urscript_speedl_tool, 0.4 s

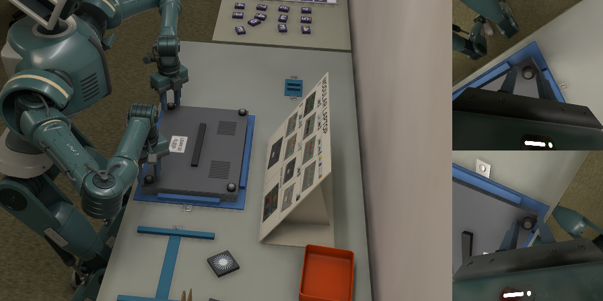R -188 1171 1286, 1 100 0, -86 1 -50, 38. L -151 1172 1626, 0 100 0, 77 0 64, 39. Base. Camera 1220, 1 64 77, 100 -2 0

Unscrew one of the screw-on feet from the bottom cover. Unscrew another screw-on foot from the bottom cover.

speedl(in_tool([0.000, 0.000, 0.000, 0.00, 0.00, 2.25]), a=5) # right
rq_move(166) # right
speedl(in_tool([0.001, 0.000, 0.000, 0.00, -0.01, 2.23]), a=5) # left
rq_move(166) # left
set_base([0.000, 0.000, 0.000])
